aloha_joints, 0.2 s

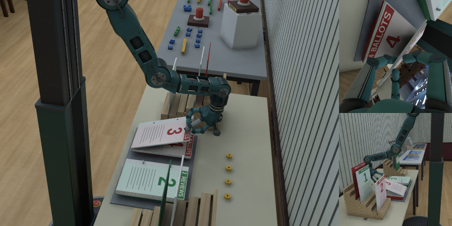R joints -20 21 60 1 -84 -162, 359 134 857, -69 -2 -72, -72 -2 69, 21, tips 0 -4 147, 23 13 136, -23 13 136. Torso joints 819. Base. Camera 445 -1264 1900, -10 82 -57, 99 16 6
[-0.340, 0.374, 1.039, 0.019, -1.473, -2.827, 0.14, 0.000, -0.004, 0.147, 0.023, 0.013, 0.136, -0.023, 0.013, 0.136, 0.819, 0.000, 0.000, 0.000]

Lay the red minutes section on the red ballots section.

[-0.344, 0.374, 0.996, 0.008, -1.396, -2.822, 0.16, 0.000, 0.015, 0.132, 0.019, 0.011, 0.136, -0.020, 0.012, 0.137, 0.819, 0.000, 0.000, 0.000]
